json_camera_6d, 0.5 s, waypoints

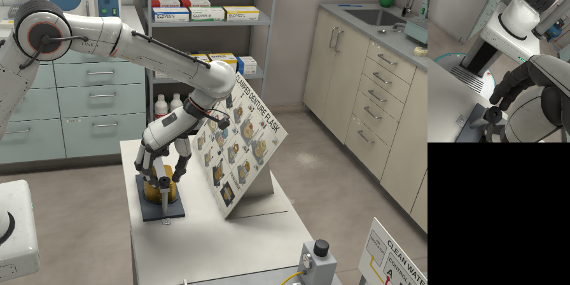R -128 93 1162, -6 84 53, -95 11 -28, 35, tips 21 39 176, 34 95 178, 8 95 178, -14 58 85, -31 57 78. Base. Camera 824, 6 -85 -52
{"arm": {"position": [-0.128, 0.093, 1.162], "rotation": [0.295, 0.526, -0.798, -0.954, 0.112, -0.280], "gripper": 0.035, "thumb": [0.021, 0.039, 0.176], "index": [0.034, 0.095, 0.178], "middle": [0.008, 0.095, 0.178], "ring": [-0.014, 0.058, 0.085], "little": [-0.031, 0.057, 0.078]}, "base": [0.000, 0.000, 0.000]}

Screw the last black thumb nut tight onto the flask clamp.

{"arm": {"position": [-0.131, 0.092, 1.164], "rotation": [0.966, 0.186, -0.182, -0.251, 0.490, -0.835], "gripper": 0.035, "thumb": [0.021, 0.038, 0.176], "index": [0.034, 0.095, 0.178], "middle": [0.008, 0.095, 0.178], "ring": [-0.014, 0.058, 0.092], "little": [-0.030, 0.056, 0.083]}, "base": [0.000, 0.000, 0.000]}
